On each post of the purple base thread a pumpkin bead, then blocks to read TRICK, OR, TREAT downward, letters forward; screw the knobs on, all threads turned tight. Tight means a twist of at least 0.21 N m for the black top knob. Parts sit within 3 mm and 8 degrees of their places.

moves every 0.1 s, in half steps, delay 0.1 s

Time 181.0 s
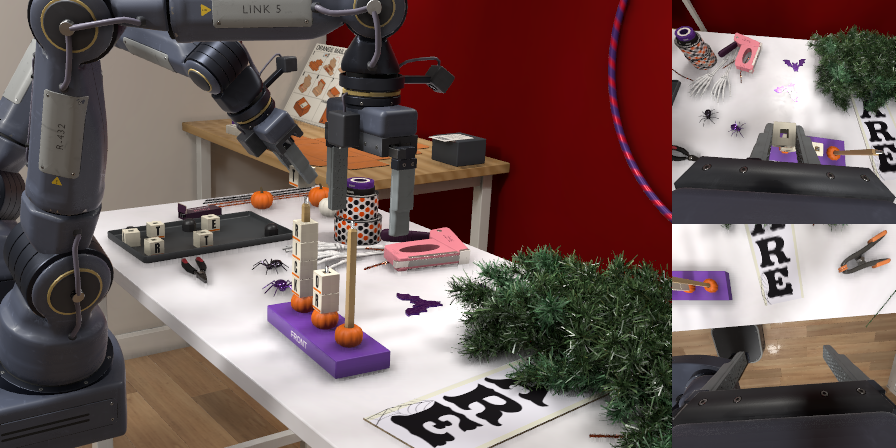C516 R512571499500600500555500416110e433516503 L492583600555577533551500414029e399522630

L503500490
hold
hold
hold
hold
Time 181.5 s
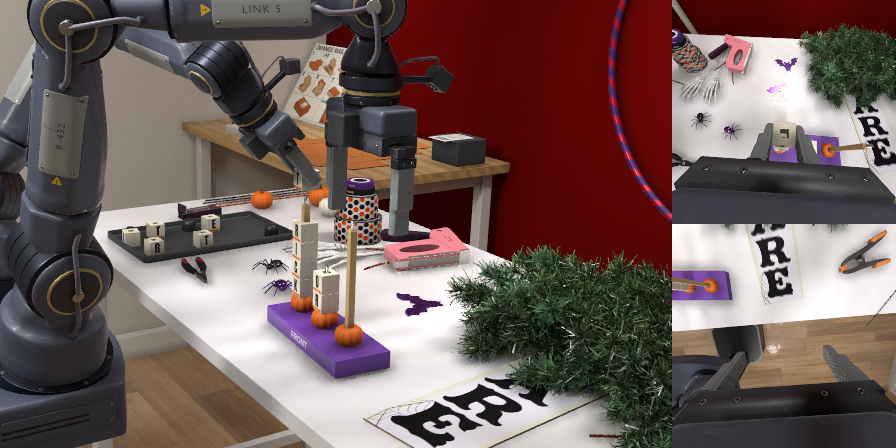C516 R512571499500600500555500416110e433516503 L493583598556577531548500412029e400523629

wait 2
L494510500500502500500
L494522500
L496530500
L498530500
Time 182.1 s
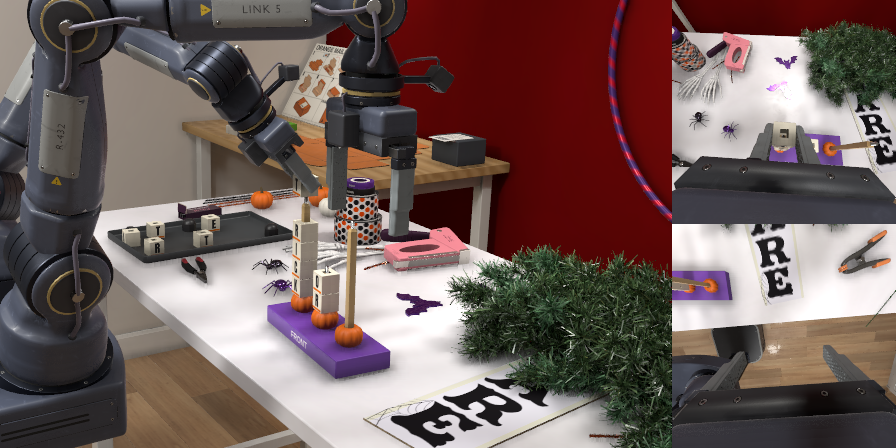C516 R512571499500600500555500416110e433516503 L493586598557577530547500412029e401523629

L496534500
L496536502
L496534500
L496526500
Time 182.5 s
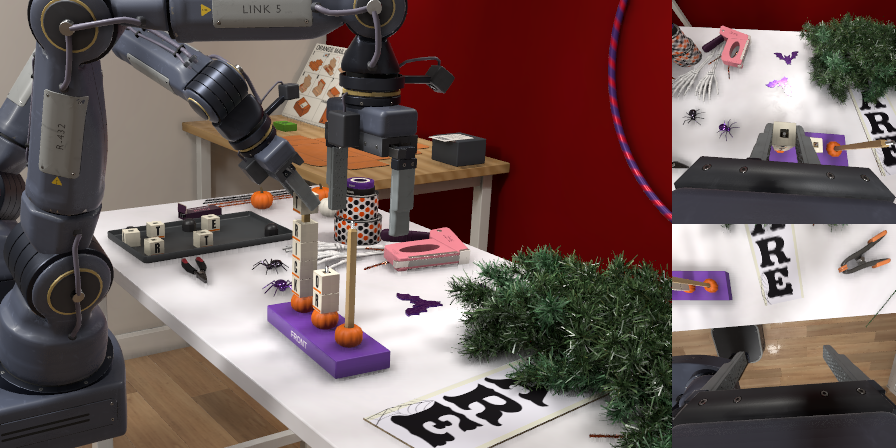C516 R512571499500600500555500416110e433516503 L493593598557577530547500412029e402524629

L496512500
L496504500
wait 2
L496498500500500500510
L496498500500500500509
hold
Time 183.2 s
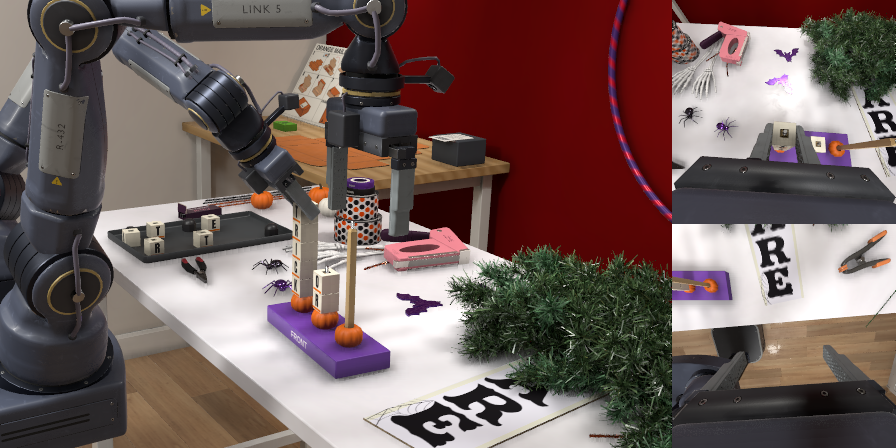C516 R512571499500600500555500416110e433516503 L493596598557577530547500412029e403525628

hold
hold
hold
L488496497
L473494488
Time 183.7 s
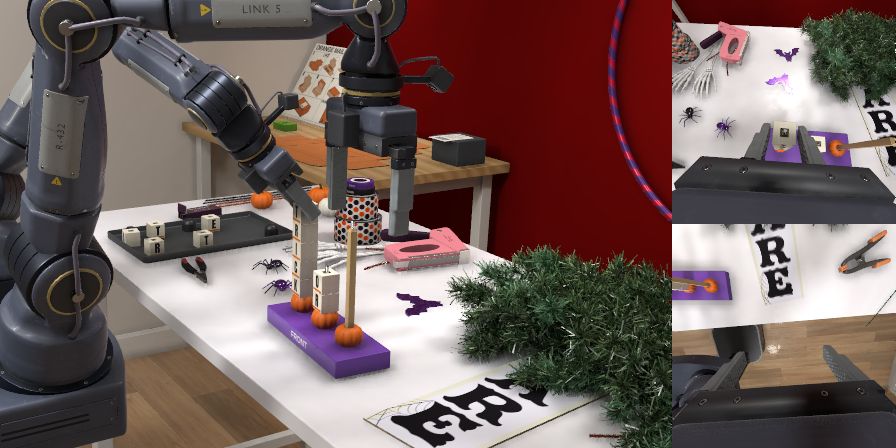C516 R512571499500600500555500416110e433516503 L493596598557577530547500412038e403525628

L449490481500498500500
L425486481500494500500e464480500
L416486507500486500500
L421494553500476500500
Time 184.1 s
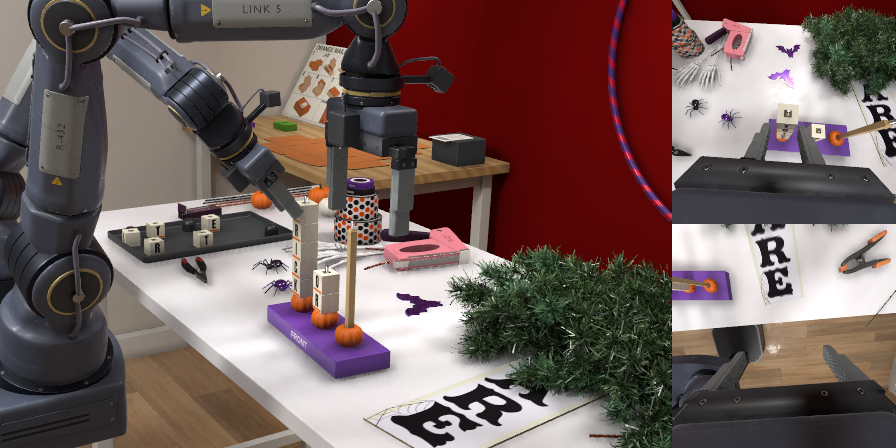C516 R512571499500600500555500416110e433516503 L484594595556577531548500413038e398522628

L433504588500468500500
L436510604500462502500
L438516606500462502500
L440520604500462500500
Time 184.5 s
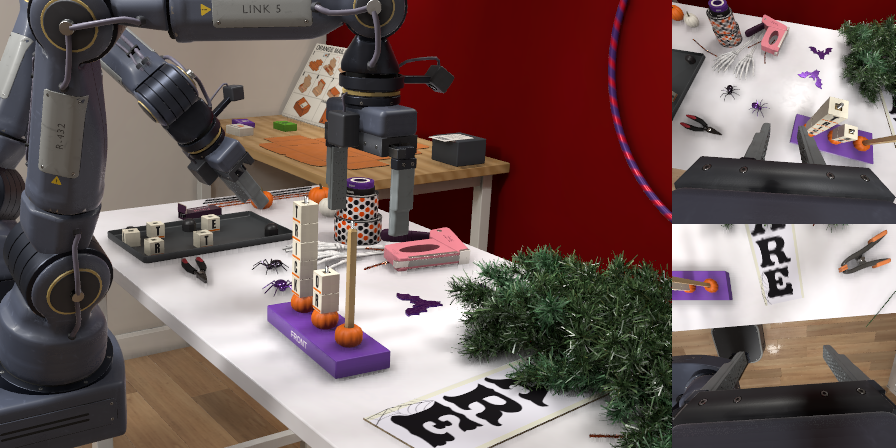C516 R512571499500600500555500416110e434516503 L468595612547577544568500427038e385517633

L440524602500462500500
L442526600500464500500
L442530600500464500500
L442528598500464500500
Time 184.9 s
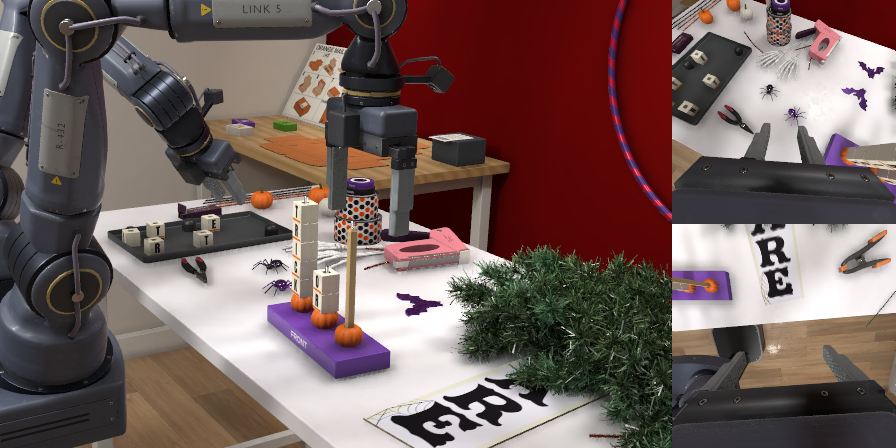C516 R512571499500600500555500416110e434516503 L458600630536577553583500444038e379516636

L440528600500464500500
L440528598500464500500
L440528598500464500500
L440528598500462500500
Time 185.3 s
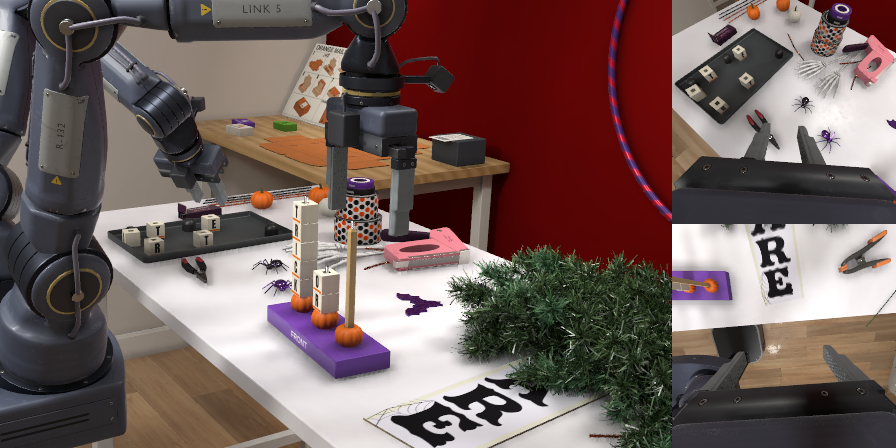C516 R512571499500600500555500416110e434516503 L445607653520577561595500470038e372517640

L440528596502464500500e493508522
L440528596502464500500
L440528598500464500500
L442528594500464500500
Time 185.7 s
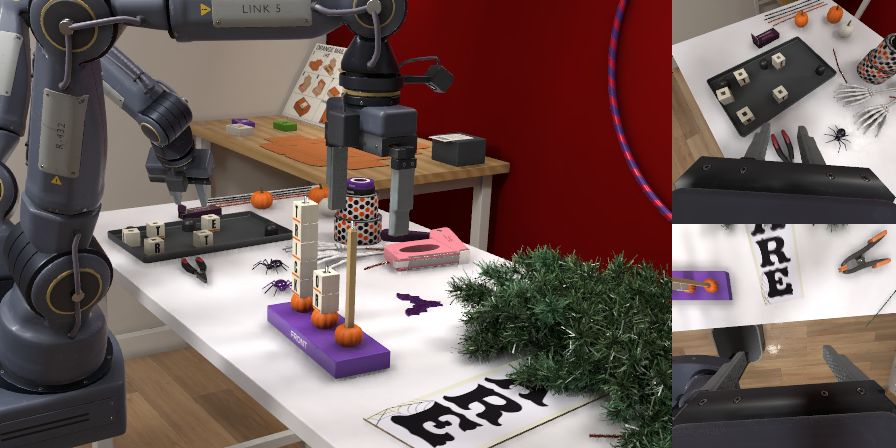C516 R512571499500600500555500416110e434516503 L434612671505577564600500492038e371518643

L440528594500464500500
L442528594500464500500
L442528596500464500500
L441528592502464500500
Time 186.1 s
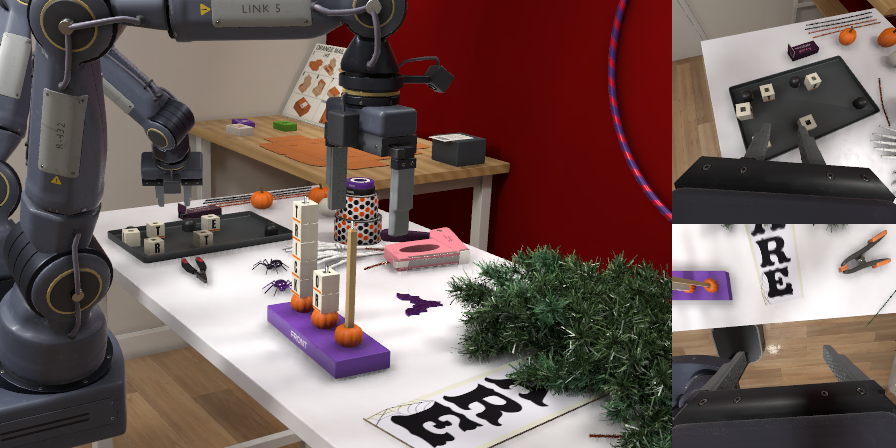C516 R512571499500600500555500416110e433516503 L421619693487577562598500521038e373521649

L445526587502466500500
L451524579500470500500
L460518563500476500500
L470512542502484500500
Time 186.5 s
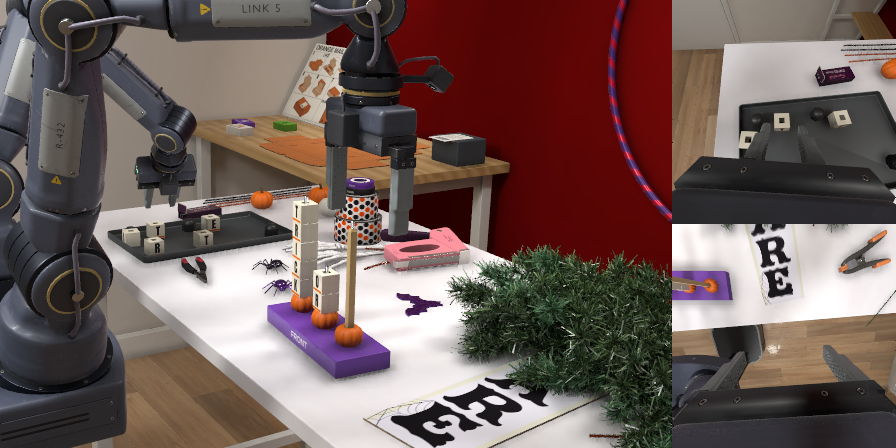C516 R512571499500600500555500416110e433516503 L412624708474577558591500541038e375524653

L483506523502490500500
hold
hold
hold
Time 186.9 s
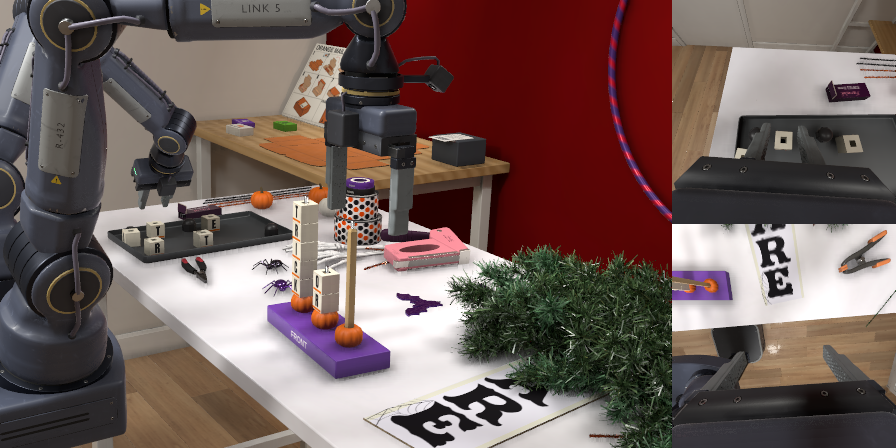C516 R512571499500600500555500416110e433516503 L408626715469576556587500549038e377526656

hold
hold
L500498498
L502498498
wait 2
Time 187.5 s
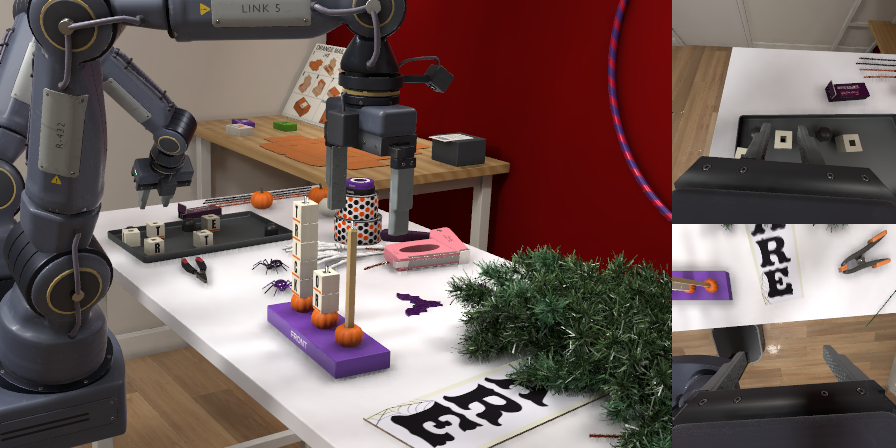C516 R512571499500600500555500416110e433516503 L408625714469576557587500548038e377526656

hold
L498512500
L498526500500498500500
L498542500500496500500
L498548500
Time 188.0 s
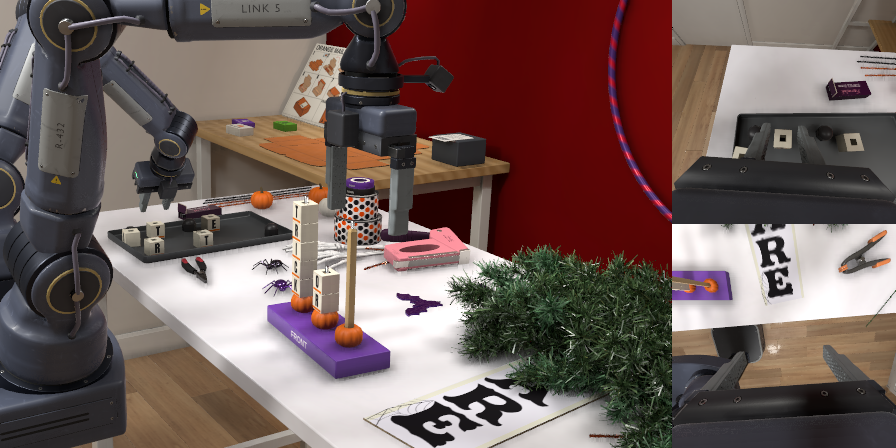C516 R512571499500600500555500416110e433516503 L408628714469576556587500549038e379527657

L498544500
L498534500
L498524498
L498518498e505512512
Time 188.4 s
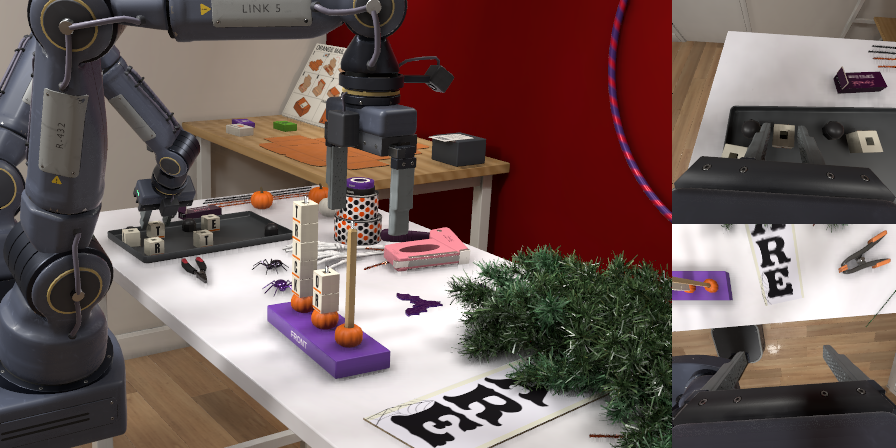C516 R512571500500600500555500416110e433516503 L408637715468576556587500550038e384530660

L498510498
L498502500
hold
hold
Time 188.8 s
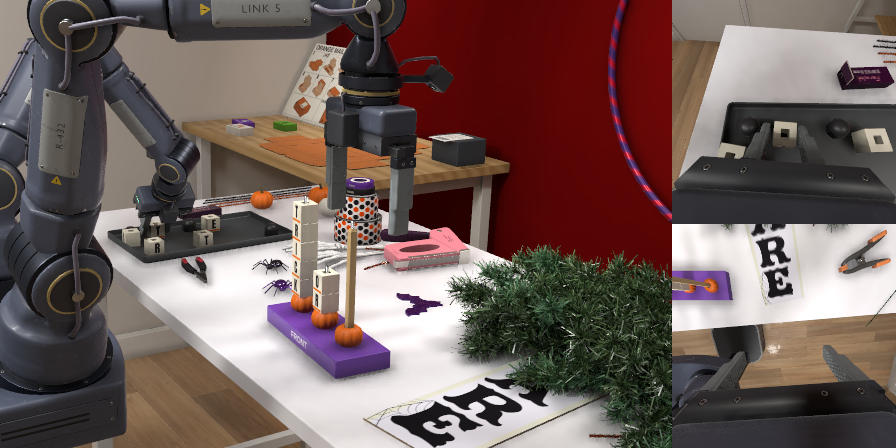C516 R512571499500600500555500416110e433516503 L408639714468576556587500550038e384532661

L498500500500500500495
hold
L498498500500500500495
L498498498500500498495
hold
